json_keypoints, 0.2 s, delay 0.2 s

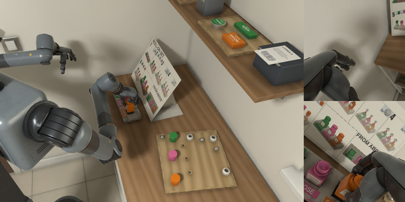R 583 -121 95, 1 0 -100, 77 -64 1, 34, tips 17 21 123, 26 71 124, 6 71 124, -14 43 56. L 544 236 237, 1 0 -100, -97 -26 -1, 96, tips 17 13 122, 29 -106 123, 6 -107 125, -18 -107 121. Camera -224 -674 1059, 64 33 -70, 48 -88 2
{"right": {"points": [581.8, -120.4, 215.2, 562.2, -103.6, 95.0, 603.2, -138.0, 95.4], "thumb": [16.7, 21.3, 123.4], "index": [25.7, 71.2, 124.4], "middle": [5.6, 71.3, 124.1], "ring": [-13.6, 42.9, 56.2]}, "left": {"points": [543.3, 235.6, 356.8, 487.9, 220.8, 236.5, 599.9, 251.0, 237.2], "thumb": [16.9, 12.6, 122.0], "index": [29.1, -106.0, 123.5], "middle": [5.6, -106.9, 124.6], "ring": [-18.0, -107.0, 121.0]}}

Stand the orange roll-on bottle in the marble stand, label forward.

{"right": {"points": [581.9, -122.0, 192.5, 568.1, -109.9, 72.4, 597.4, -134.9, 72.6], "thumb": [20.7, 44.3, 117.4], "index": [24.8, 58.7, 121.5], "middle": [5.6, 59.3, 121.1], "ring": [-13.4, 43.0, 56.2]}, "left": {"points": [543.5, 235.6, 356.7, 488.1, 220.7, 236.4, 600.1, 250.9, 237.1]}}
